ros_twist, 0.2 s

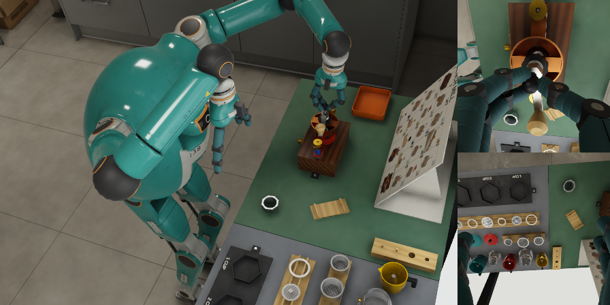R 375 -206 471, 1 0 -100, 0 100 0, 126, tips 0 -75 146, 12 74 147, -12 74 147. L 475 212 222, -11 0 -99, 99 -3 -11, 5, tips 0 11 145, 12 -11 146, -12 -11 147. Base. Camera 789 -893 1352, -35 56 -75, 91 40 -12

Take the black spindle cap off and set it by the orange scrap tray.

right_twist: {linear: {x: 0.000, y: 0.000, z: 0.000}, angular: {x: 0.00, y: 0.00, z: 0.00}}
right_gripper: {position: 0.126}
right_thumb: {thumb_x: 0.000, thumb_y: 0.000, thumb_z: 0.000}
right_index: {index_x: 0.000, index_y: 0.000, index_z: 0.000}
right_middle: {middle_x: 0.000, middle_y: 0.000, middle_z: 0.000}
left_twist: {linear: {x: 0.039, y: 0.056, z: 0.021}, angular: {x: 0.00, y: 0.00, z: 0.00}}
left_gripper: {position: 0.000}
left_thumb: {thumb_x: 0.000, thumb_y: 0.024, thumb_z: 0.016}
left_index: {index_x: 0.000, index_y: -0.021, index_z: 0.008}
left_middle: {middle_x: 0.000, middle_y: -0.020, middle_z: 0.012}
cmd_vel: {linear: {x: 0.000, y: 0.000}, angular: {z: 0.00}}
